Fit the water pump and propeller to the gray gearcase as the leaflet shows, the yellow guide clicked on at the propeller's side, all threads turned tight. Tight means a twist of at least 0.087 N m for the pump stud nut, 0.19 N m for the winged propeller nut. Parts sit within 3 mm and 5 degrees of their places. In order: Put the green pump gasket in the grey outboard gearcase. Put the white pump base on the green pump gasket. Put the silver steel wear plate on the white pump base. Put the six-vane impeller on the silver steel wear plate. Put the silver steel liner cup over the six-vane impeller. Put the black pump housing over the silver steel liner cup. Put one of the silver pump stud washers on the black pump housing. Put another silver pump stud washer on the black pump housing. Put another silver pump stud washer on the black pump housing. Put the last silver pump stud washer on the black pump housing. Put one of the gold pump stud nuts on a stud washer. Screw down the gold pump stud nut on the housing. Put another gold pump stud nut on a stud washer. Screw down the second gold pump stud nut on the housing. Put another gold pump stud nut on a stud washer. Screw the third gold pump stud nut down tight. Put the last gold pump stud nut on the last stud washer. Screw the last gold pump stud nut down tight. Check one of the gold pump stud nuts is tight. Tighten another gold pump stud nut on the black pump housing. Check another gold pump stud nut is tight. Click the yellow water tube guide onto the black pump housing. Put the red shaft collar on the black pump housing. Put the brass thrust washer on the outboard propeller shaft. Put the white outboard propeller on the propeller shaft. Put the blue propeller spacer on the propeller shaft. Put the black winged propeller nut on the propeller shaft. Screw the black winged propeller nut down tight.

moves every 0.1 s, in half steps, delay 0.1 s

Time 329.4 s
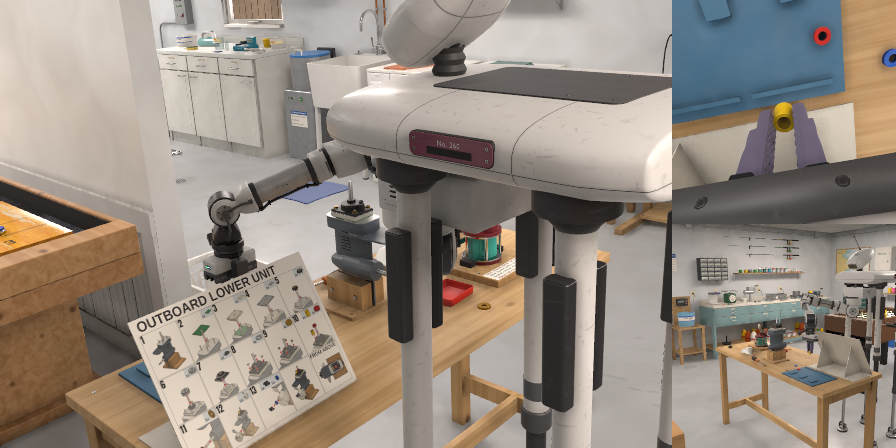C520 R433681633499600500571500571017e518599642

R587438574e600478493
R587438574e597506497
R587438574e592508492
R589438574e583492483
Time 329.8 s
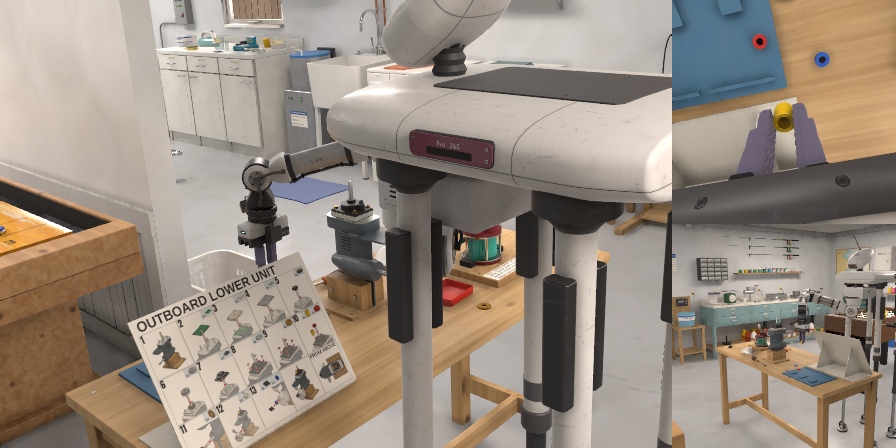C520 R451668648499600500570501571017e539595641

R589438574e574482477
R589440574
R589442574e563502480
R591444575e556516485
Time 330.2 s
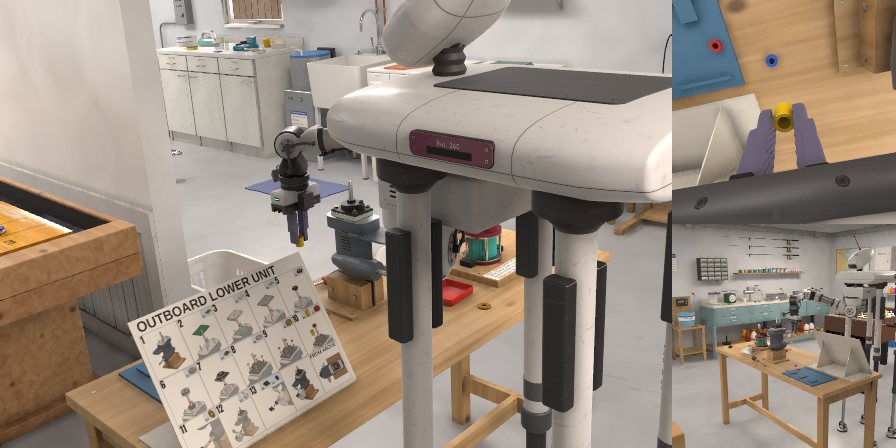C520 R469655664500600500570500571017e555592637

R593446575500502498500e548510484
R593446577
R591448577
R587454572
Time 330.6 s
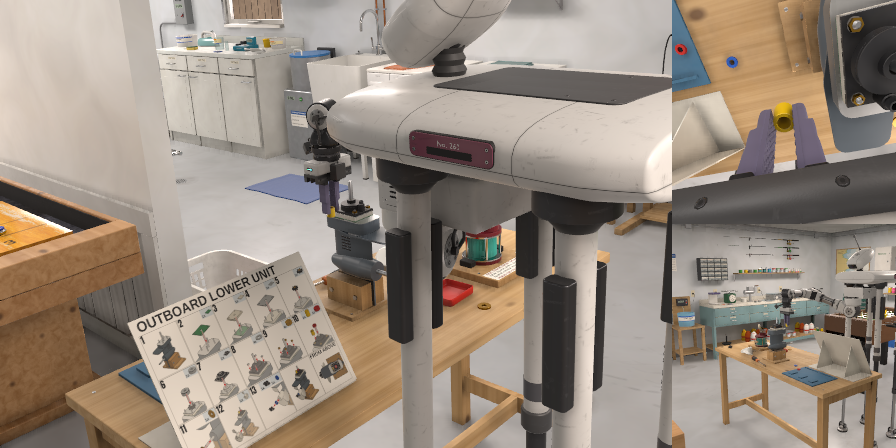C520 R488643679500600500571500570017e566594634

R580462565
R560484550
R538502533
R518510515
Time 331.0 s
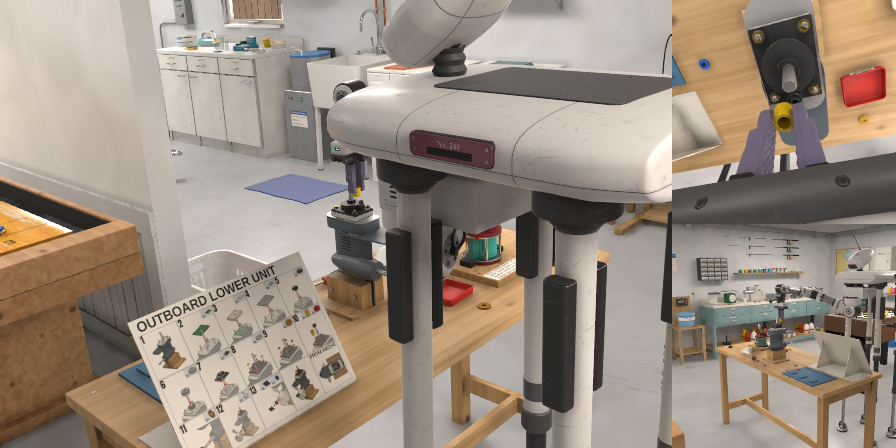C520 R502637692500600500571500570017e569593632

hold
R500502500
hold
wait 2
R500506500
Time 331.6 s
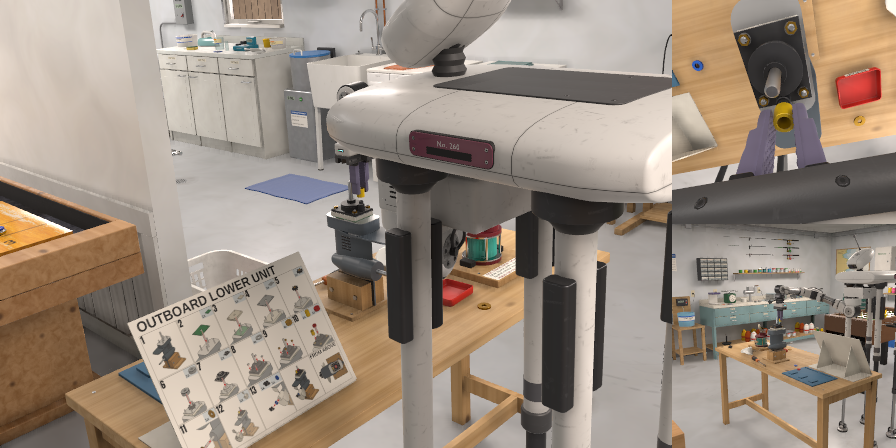C520 R504638693500600500571500570017e570593631

R500512498
R500516500
R498514500
R498508500
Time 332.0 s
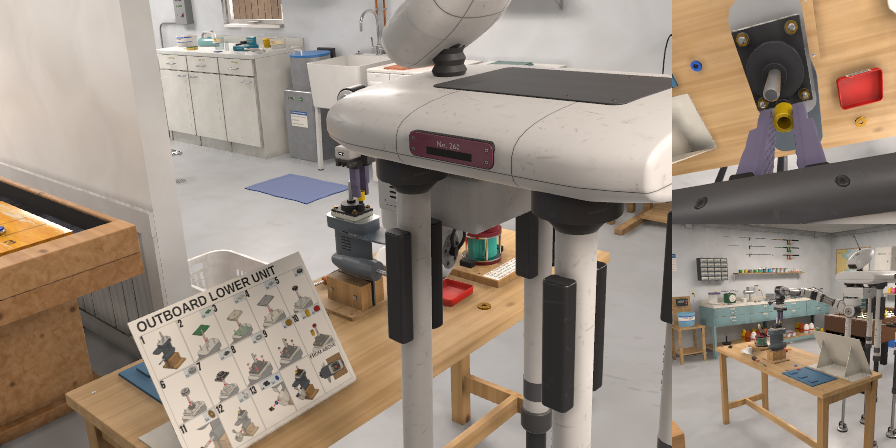C520 R504641693500600500571500570017e570594632

hold
hold
R500506500
R500514500
R500518500
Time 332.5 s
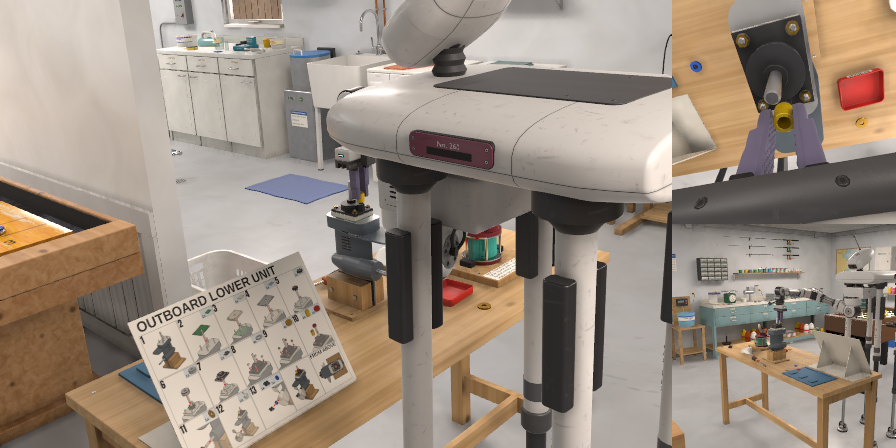C520 R504642693500600500571500570017e571595632

R500520500
R500526500
R500532500
hold
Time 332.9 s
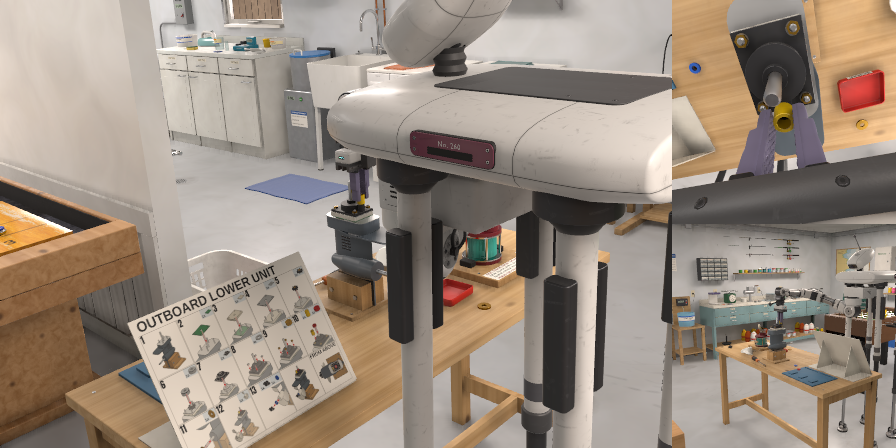C520 R504643692500600501571500570017e571595632

hold
R498514500
R498502500
R498500500
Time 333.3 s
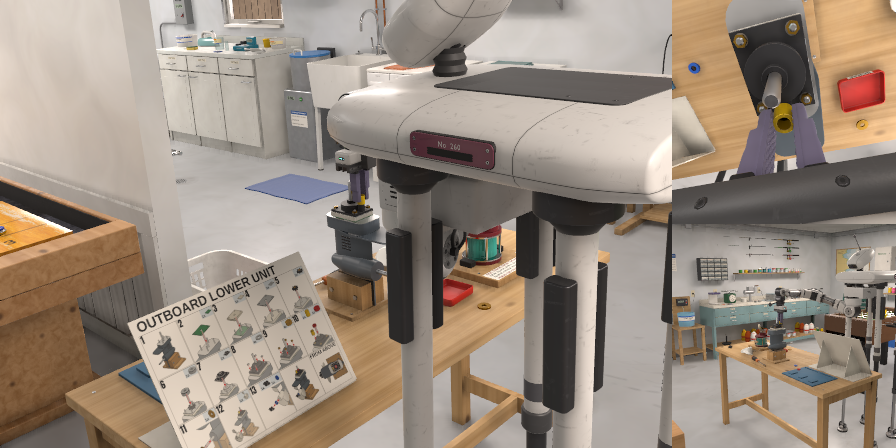C520 R504643693500600500571500570017e571596632

hold
hold
R498500500498500500509
R498498500
R498494500
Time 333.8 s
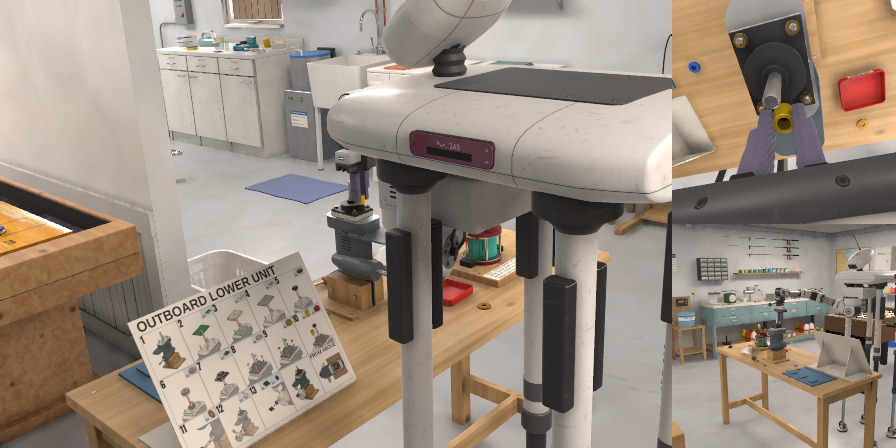C520 R504643693500600500571500570017e571595632

R498490500
hold
R498490500502500500509
hold
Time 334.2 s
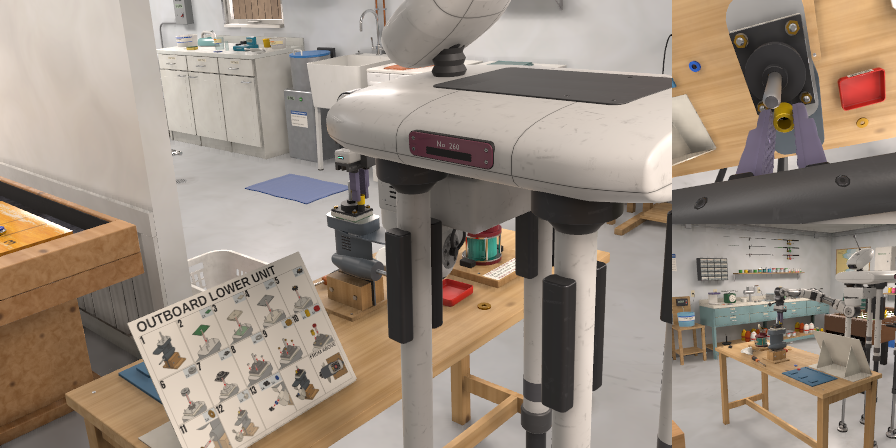C520 R504643693501600499571500570018e570595632

R500496500
hold
hold
R500498500500498500511
hold
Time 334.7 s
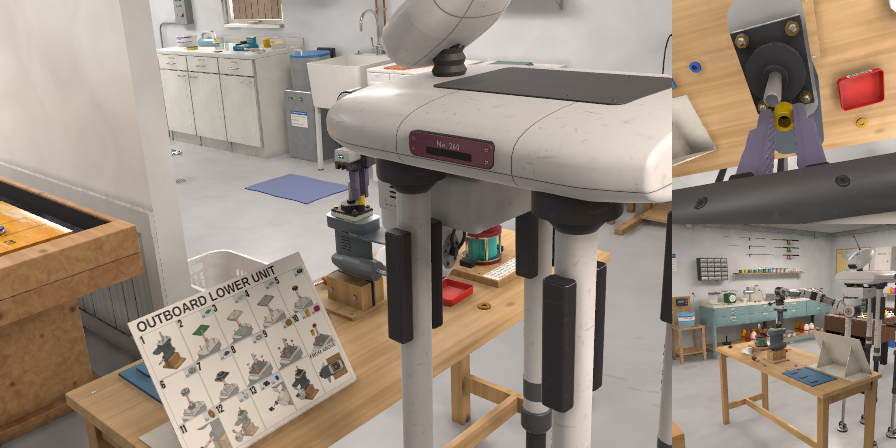C520 R504642693500600500571500570017e571595632

hold
hold
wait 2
R500486500
R496470497500502500505
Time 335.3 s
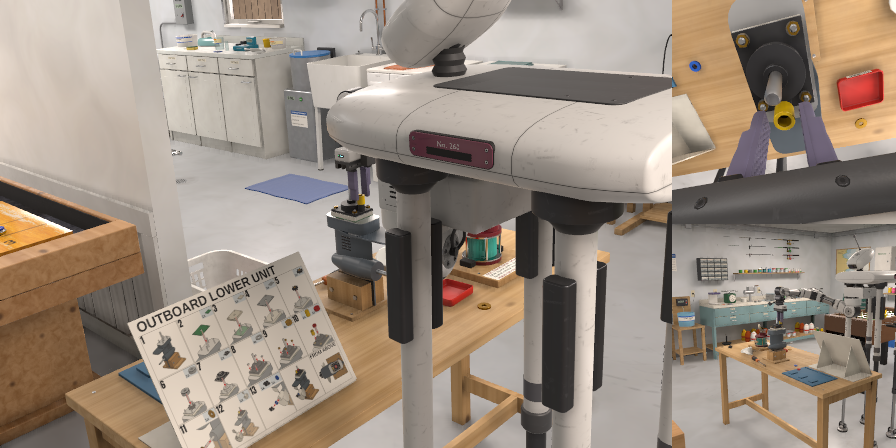C520 R504642693500600500571500571028e570595632

R478466487
R455474474
R427492456
R404510445
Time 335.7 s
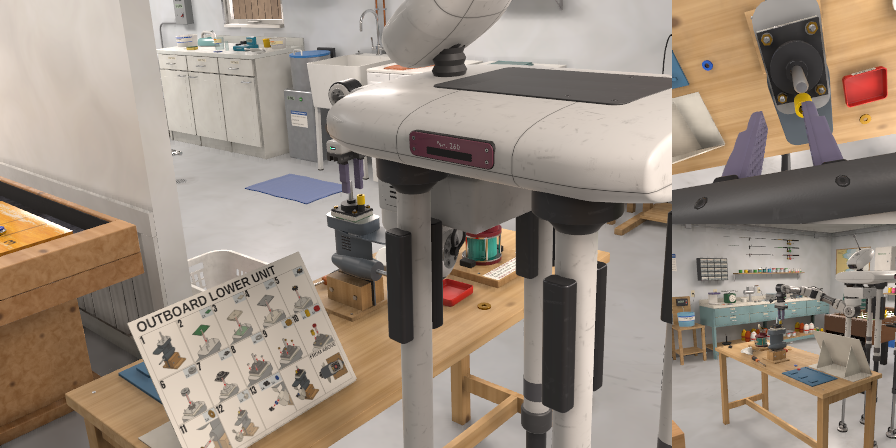C520 R498636689500600500571500570033e568592632

R399538440500498502500
R404562445
R414582448
R417588453
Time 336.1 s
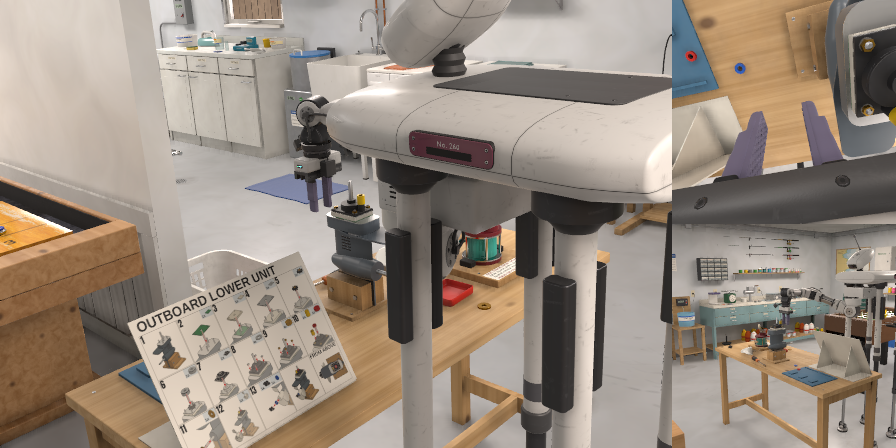C520 R478645677500600500571500571033e560593636

R423592454
R427596456
R429598458
R429598458
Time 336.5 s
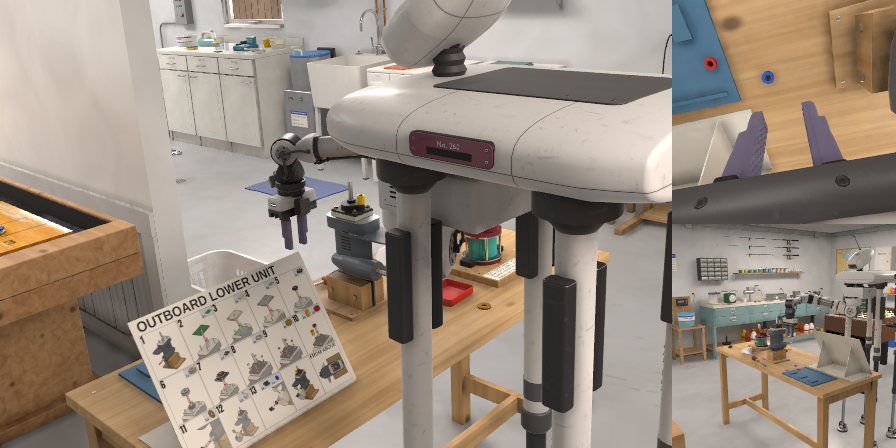C520 R462664668500600500571500571033e551600641

R429598458
R429598458
R429598458
R431598459
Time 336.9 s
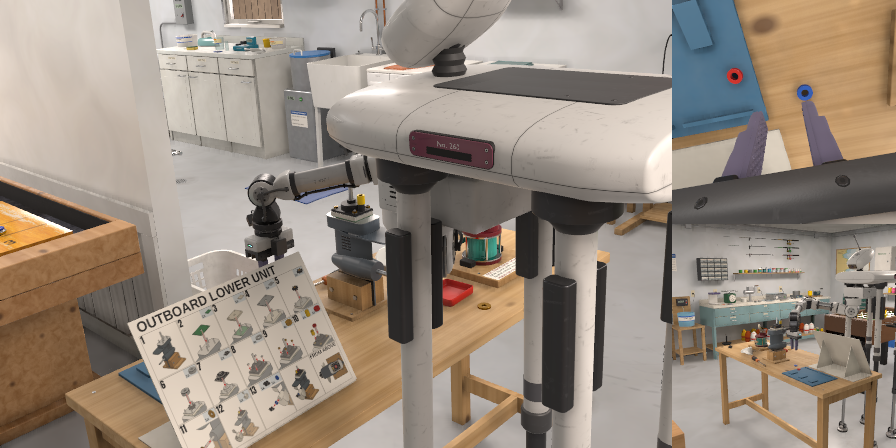C520 R448685659500600500571500571033e538609645

R437594461
R444586466
R461570477
R479552489
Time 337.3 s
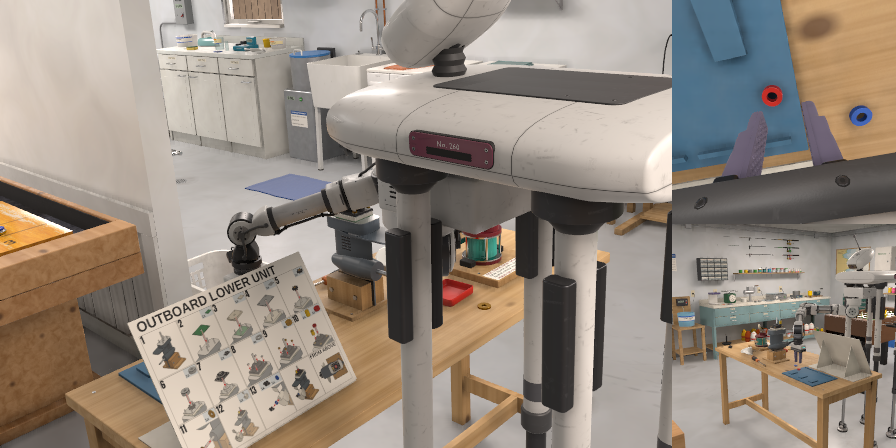C520 R435704651500600500571500571033e524620646

R492526497
R498510498
hold
hold
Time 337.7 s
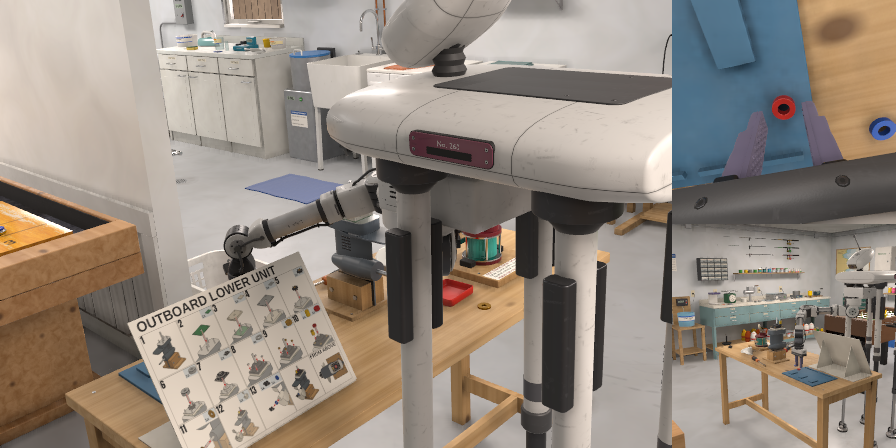C520 R434709650500600500571500571033e521624646

R500510502
R498522502
R498526500
R500520500
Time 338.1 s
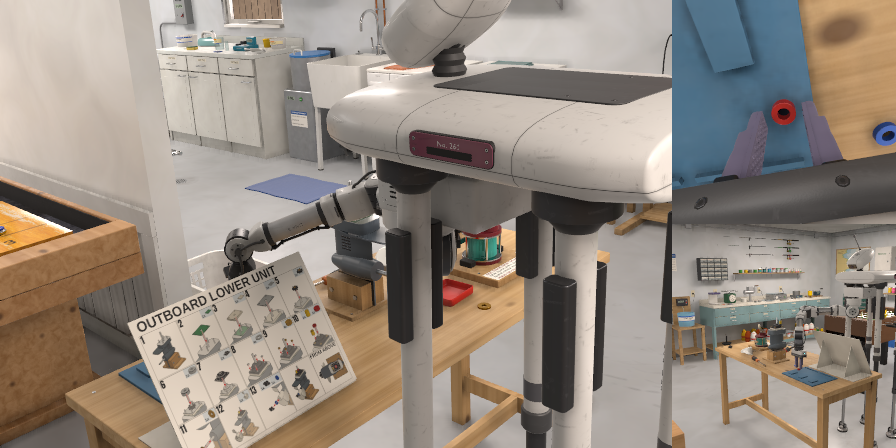C520 R433712650500600500571500571033e521625646

hold
hold
R500500500
R500500500500500500496
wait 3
